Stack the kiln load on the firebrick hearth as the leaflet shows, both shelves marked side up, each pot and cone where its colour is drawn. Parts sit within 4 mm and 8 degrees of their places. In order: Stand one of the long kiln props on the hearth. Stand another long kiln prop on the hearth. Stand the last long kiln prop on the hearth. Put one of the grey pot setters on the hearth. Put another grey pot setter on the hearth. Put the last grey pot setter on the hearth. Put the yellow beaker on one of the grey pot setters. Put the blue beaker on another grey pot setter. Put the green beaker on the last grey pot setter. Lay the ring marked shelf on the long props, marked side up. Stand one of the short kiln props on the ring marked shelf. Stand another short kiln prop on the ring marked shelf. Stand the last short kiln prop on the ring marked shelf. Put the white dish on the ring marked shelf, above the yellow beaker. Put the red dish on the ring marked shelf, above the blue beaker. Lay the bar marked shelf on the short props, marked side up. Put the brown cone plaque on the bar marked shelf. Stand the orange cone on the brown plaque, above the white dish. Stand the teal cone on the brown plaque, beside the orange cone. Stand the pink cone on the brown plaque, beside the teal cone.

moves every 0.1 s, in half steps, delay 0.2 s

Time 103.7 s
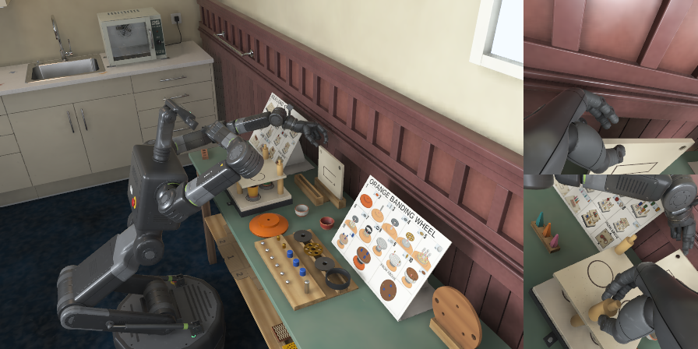C531 R467733665500600500568500573018t515530624i523564625m506563625r490543556l478541551e480678573 L557723690546557432414510450031t515477624i524430625m506430625r490460566l479461559e441725731

R499500498t500499500i500502500m500502500
Rt500498500i500503500m500503500
Rt500494500i500505500m500505500r500499502l500499502
R497498499t500495500r500498506l500499503
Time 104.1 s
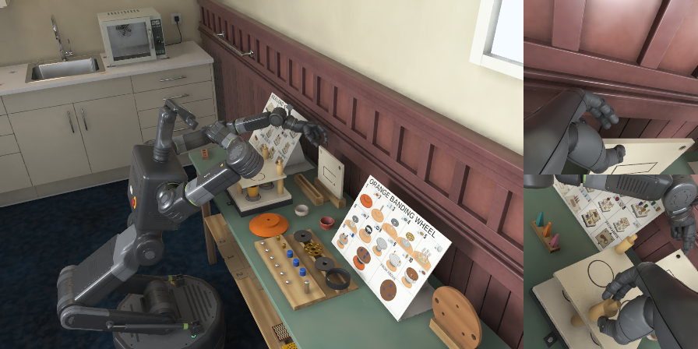C531 R467733665500600500568500573022t515528624i524566626m506566625r490543556l478541551e480678573 L557723690546557432414510450031t515477624i524430625m506430625r490460566l479461559e441725731

Rr500499504
R496498498r500497504l501499505
Rr500498504
Rl500499504
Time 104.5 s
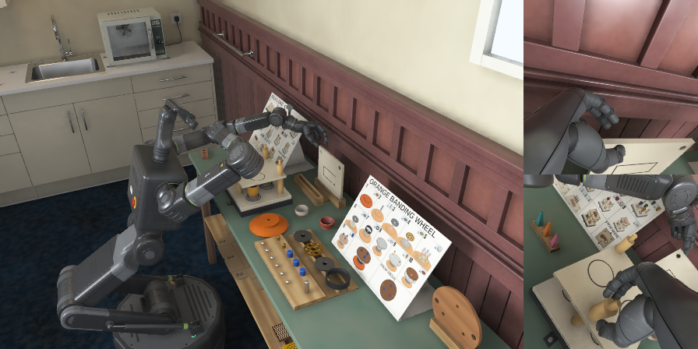C531 R467734665500600500568500573032t515523624i524570626m506570625r490541560l478540554e480678573 L557723690546557432414510450031t515477624i524430625m506430625r490460566l479461559e441725731

R499498498l500500502
Rr500500502
hold
R497496499r500501501l500500501
R497482499501502497500r500501501
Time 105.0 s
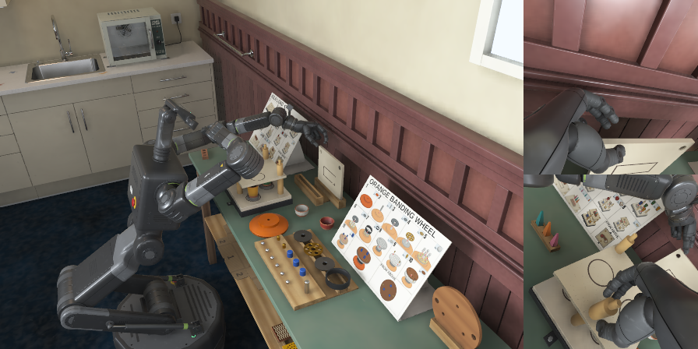C531 R467734665500600500568500573032t515523624i524571626m506571625r490539565l479539559e480678573 L557723690546557432414510450031t515477624i524430625m506430625r490460566l479461559e441725731

R499464498
R510460489
R526472473t500498500i500502500m500502500e497506463
R551494452500502500500t500492500i500508500m500508500e504524440
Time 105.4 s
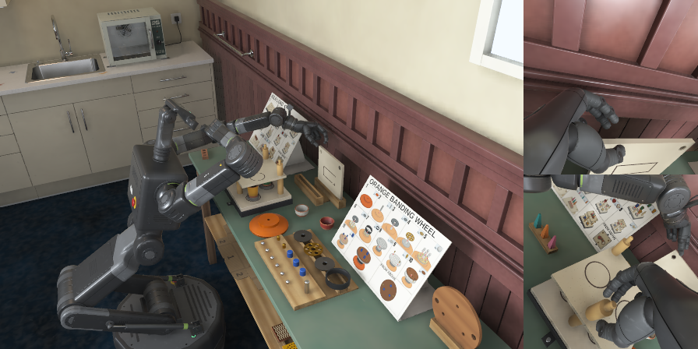C531 R467730664501600500569499573032t515523624i524571626m506571625r490540566l478539560e479677573 L557723690546557432414510450031t515477624i524430625m506430625r490460566l479461559e441725731

R570510438500504500500t500487500i500513500m500513500e509540423
R583522431500506500500t500484500i500516500m500516500e511554420
R586530434500506500500e509558423
R587536438500504500500e504558428
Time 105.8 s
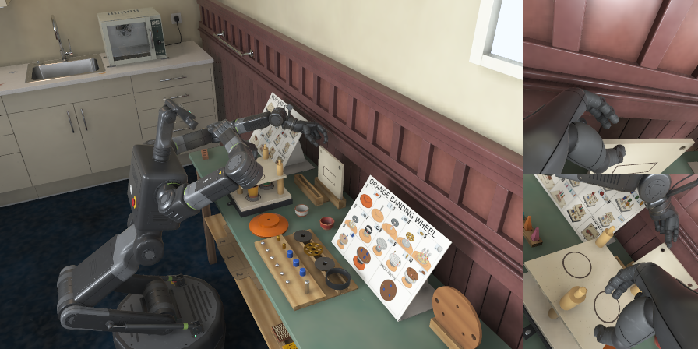C531 R478729655501600500570499571051t515514624i524580626m506580625r490540566l478539560e480681562 L557723690546557432414510450031t515477624i524430625m506430625r490460566l479461559e441725731

R589540441500504500500
R590544448500506500500
R591546454500506500500
R592552460497506499500
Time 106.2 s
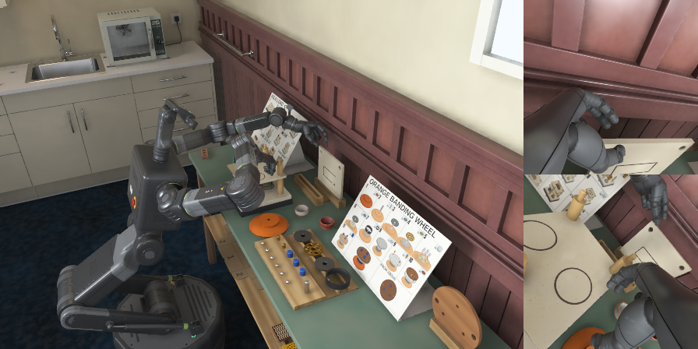C531 R496737643501600501572499569069t515505624i524589626m506589625r490540566l478539560e480692547 L557723690546557432414510450031t515477624i524430625m506430625r490460566l479461559e441725731

R592554467499506498500
R591560477500506500500e511534498
R588564488500506500500e517530509
R579566500e519524521
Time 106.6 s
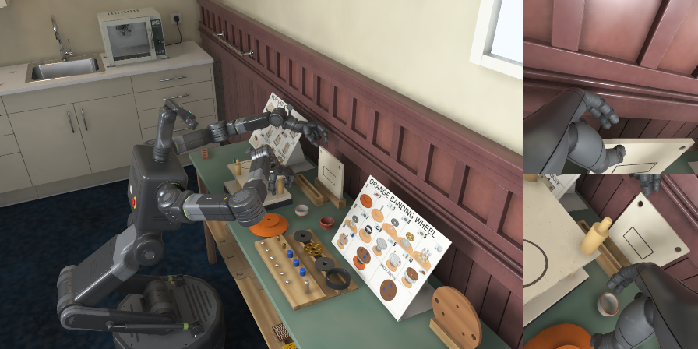C531 R514748635500600500575500566069t515505624i524589626m506589625r490540566l478539560e481702541 L557723690546557432414510450031t515477624i524430625m506430625r490460566l479461559e441725731

R568566509501504497500
R546556512
R526546513
R511524510
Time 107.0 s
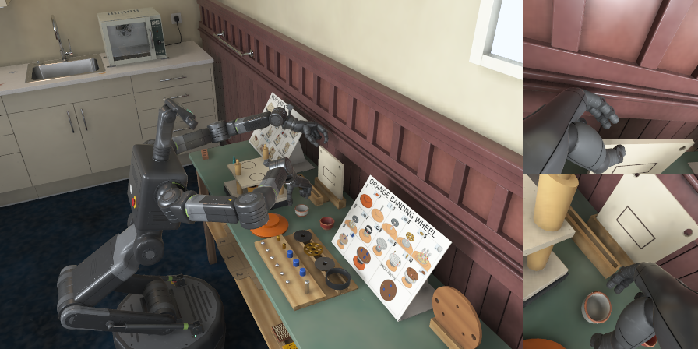C531 R530761635500600500577500564069t515505624i524589626m506589625r490540566l478539560e484707544 L557723690546557432414510450031t515477624i524430625m506430625r490460566l479461559e441725731

hold
hold
hold
R498496501
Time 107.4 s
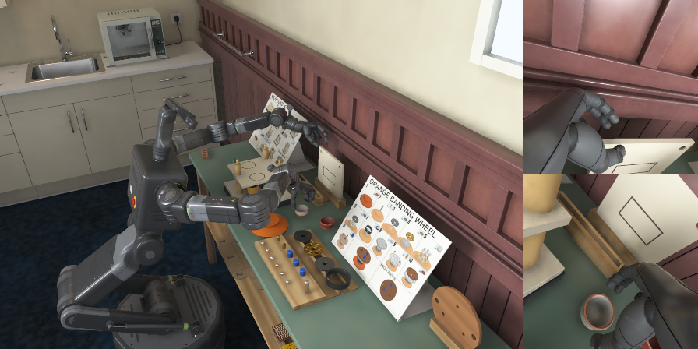C531 R532766636500600500577500564069t515505624i524589626m506589625r490540566l478539560e486710546 L557723690546557432414510450031t515477624i524430625m506430625r490460566l479461559e441725731

R499502503t500502500i500501500
R499514503498500501500t501508500i500498500m500497500r500500499l501500499
R499524503t500502500i500499500m500498500r499500500l501500500
R498528501t500505500m500497500
R497524502t501515499i500493500m500492499r500500498l500500498
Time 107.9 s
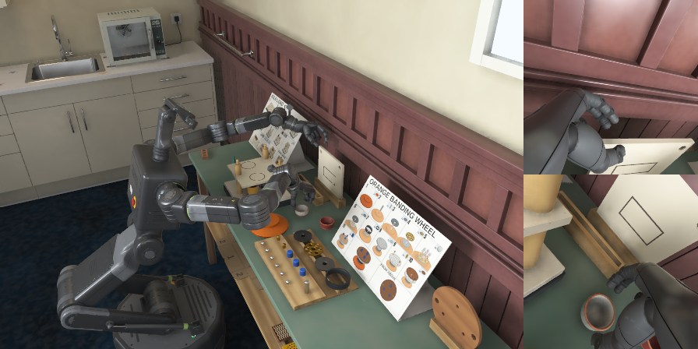C531 R533767636500600500577500564066t515507624i524589626m506589625r490540566l479539560e487711546 L557723690546557432414510450031t515477624i524430625m506430625r490460566l479461559e441725731

R496518500t500504500i500497500m500496500r501500500l500499500
R498508501t500502500i500496500m500495500
Rt500497500i500496499m500501500r500500501l500500501
Rt500498500i500496500m500501500
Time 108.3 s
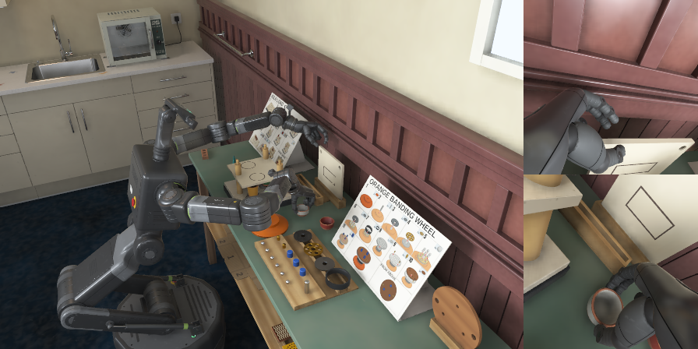C531 R533772637500600500577500564051t515517624i524584626m506583625r490540565l479539558e487713547 L557723690546557432414510450031t515477624i524430625m506430625r490460566l479461559e441725731

Rt500505500m500497500
Rt501522496i499491499m500488498r500501498l500500498
R496494500t503535491i499485498m500482496r500500497l501500497
R494478497t502526494i499488499m500487497
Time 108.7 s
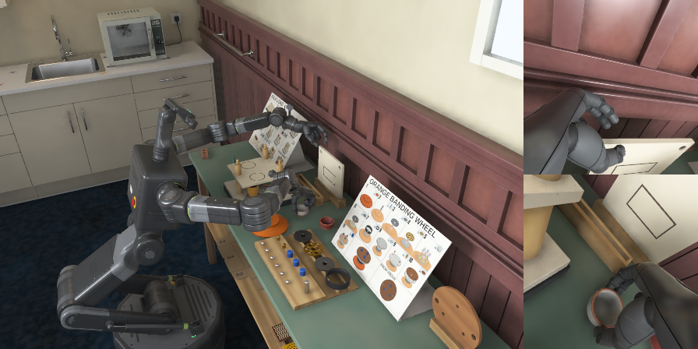C531 R533773637500600500577500564049t515516624i524581626m506581625r490540566l479539559e487713547 L557723690546557432414510450031t515477624i524430625m506430625r490460566l479461559e441725731

R491456492502502499500t501518497i499490499m500489498r500500497l501501497
R479430484t501512498i499493499m500492499r500500497
R465416479t500509499i499495499m500494499l500500498
R451410484t500506499i500497499m500495499r500500497l500500498e480464477
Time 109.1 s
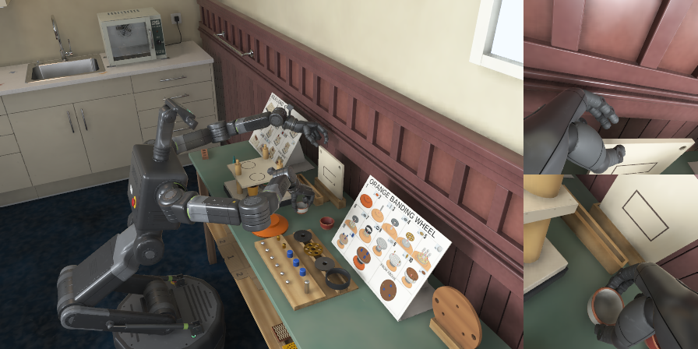C531 R532768635500600500578500563045t515519624i524580626m506579625r490540562l479540556e487712546 L557723690546557432414510450031t515477624i524430625m506430625r490460566l479461559e441725731

R443412494t500505499i500498500m500497499l500500498e480462486
R435416508t500504499r500501498l500501499e487464498
R431422517t500504500i500499500m500498500r499502500e490460506
R425428530t500503500m500498500r499501502l500500501e497458523
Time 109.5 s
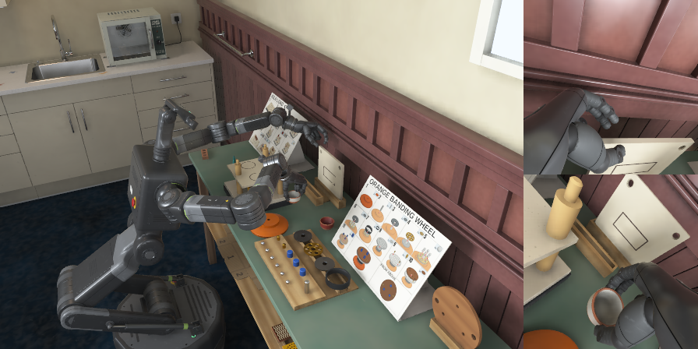C531 R522751633501600500578499563047t515517624i524580625m506579625r490540559l479540553e482706541 L557723690546557432414510450031t515477624i524430625m506430625r490460566l479461559e441725731

R422430541t500503500m500499500l500500502e500454532
R419440552t500502500r500499503l500499503e504452546
R421446560i499499500e503448554
R423458563r500500502l501499502
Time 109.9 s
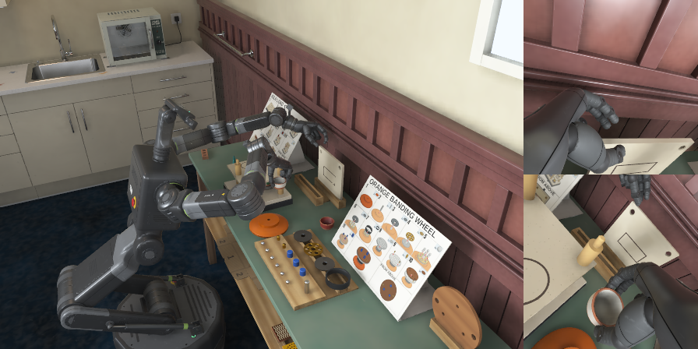C531 R508737639501600500578499563048t515516624i524580625m506579625r490541560l478540555e481697543 L557723690546557432414510450031t515477624i524430625m506430625r490460566l479461559e441725731

R426468564r500500502
R435484559l501500501
R447500552l500500501
R464516537r500500501
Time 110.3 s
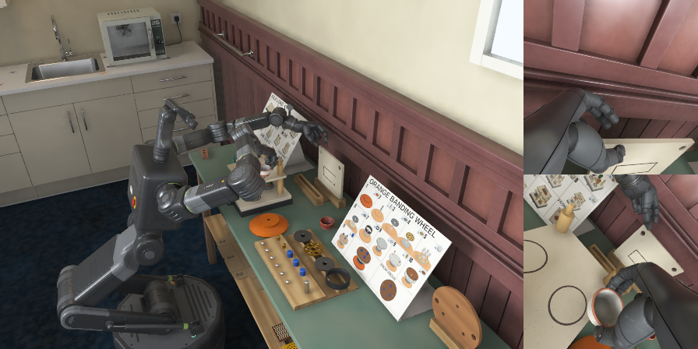C531 R493730651501600500578499563049t515516625i523580625m506579625r490541563l479539557e481688555 L557723690546557432414510450031t515477624i524430625m506430625r490460566l479461559e441725731

R478524522e505496525
R489518509
R495506503t500502500
hold
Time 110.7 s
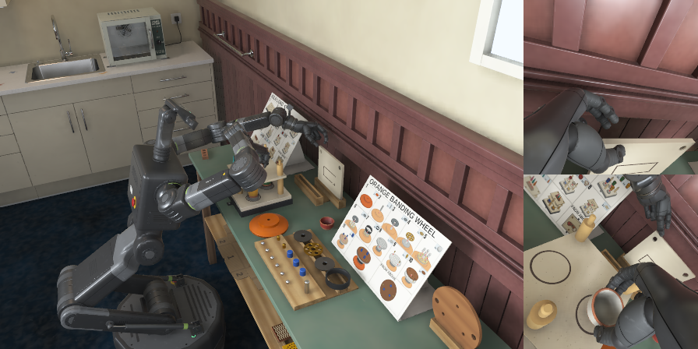C531 R487734658500600500578500563049t515516625i523580625m506579625r490541564l478539558e482684563 L557723690546557432414509450031t515477624i524430625m506430625r490460566l479461559e441725731

hold
Rl501500501
R499500498498500501500
R499506498494500501500
R499512498
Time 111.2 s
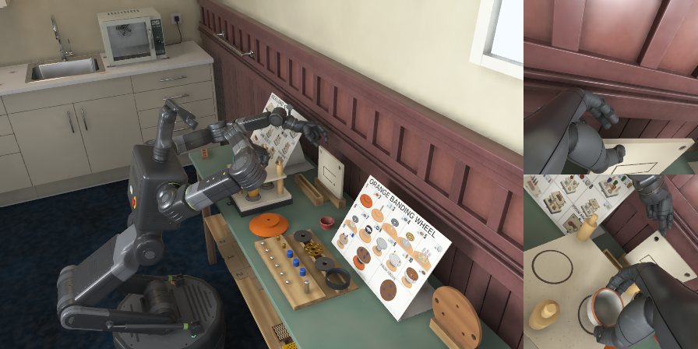C531 R487734658500600500578500563049t515516625i523580625m506579625r490541564l479539558e482684564 L557723690546557432414510450031t515477624i524430625m506430625r490460566l479461559e441725731

R499514498496500500500
R499512498
R497508499
R497506499t500501500i501500500m500499500
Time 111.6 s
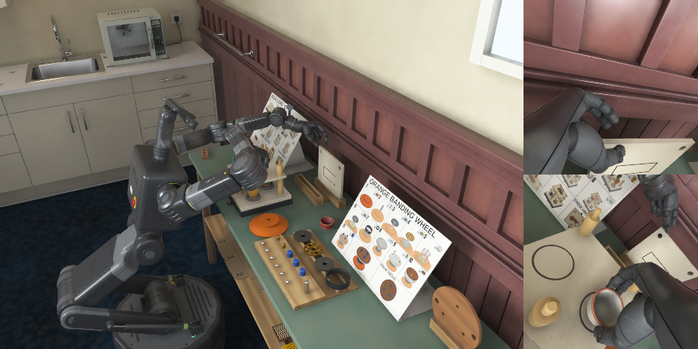C531 R487737658499600497578502563049t515516625i523580625m506579625r490541564l479539559e483685565 L557723690546557432414510450031t515477624i524430625m506430625r490460566l479461559e441725731

Rt500501500i501500500m500499500
Rt500499500i500501500m500501500
Rt500498500i499502500m500502500
Rt500497500i499503500m500503500
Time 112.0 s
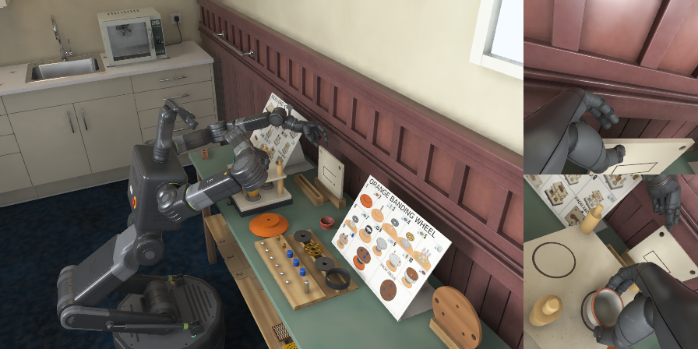C531 R487738658499600497578502563049t515515625i524581625m506579625r490541564l479539559e483685565 L557723690546557432414510450031t515477624i524430625m506430625r490460566l479461559e441725731

Rt500497500i500503500m500503500
Rt500493500i500506500m500506500r500500501
Ri500504500
Rl500500501
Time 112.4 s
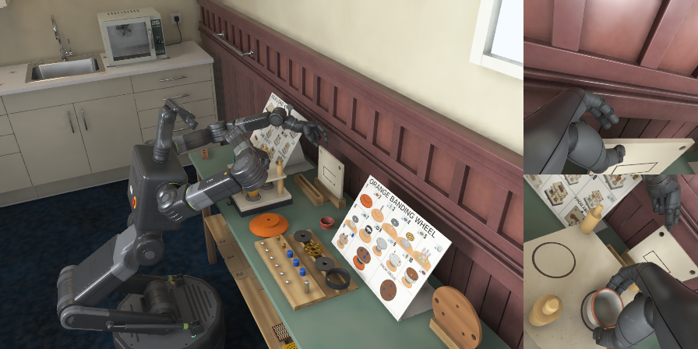C531 R487738658499600497578502563055t515512625i523584625m506583625r490541564l479539559e483685565 L557723690546557432414510450031t515477624i524430625m506430625r490460566l479461559e441725731

R497484499
R496466498501500497500
R499458487
R505468469t500498500i500501500m500501500r500499501
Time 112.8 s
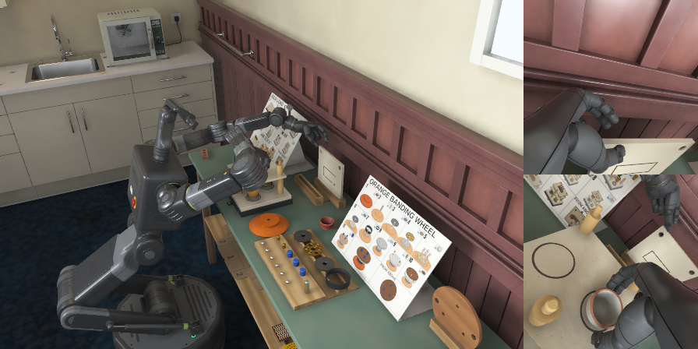C531 R487736657499600497578502563064t515507625i523587625m506587625r490541565l479539560e483685565 L557723690546557432414510450031t515477624i524430625m506430625r490460566l479461559e441725731

R520488447i500502500m500502500
R535504429500502500500t500498500e490528427
R551516421500504500500e490540420
R563524422500504500500e490548423
